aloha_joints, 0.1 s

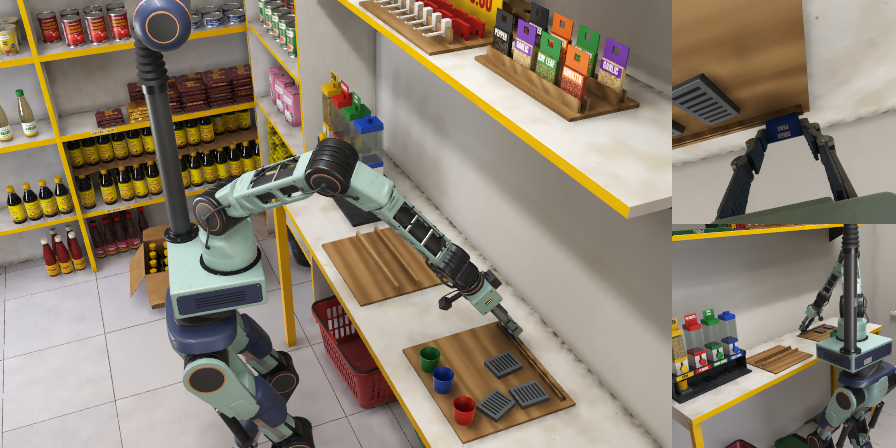R joints 49 54 26 94 28 9 -71, 656 -247 60, 60 7 -80, -12 99 0, 57. Torso joints 369. Base. Camera -9 -1430 1226, 17 81 -56, 97 -23 -3
[0.850, 0.937, 0.455, 1.639, 0.495, 0.150, -1.246, 0.41, 0.369, 0.000, 0.000, 0.000]

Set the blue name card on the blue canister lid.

[0.839, 0.897, 0.440, 1.645, 0.498, 0.179, -1.225, 0.39, 0.369, 0.000, 0.000, 0.000]
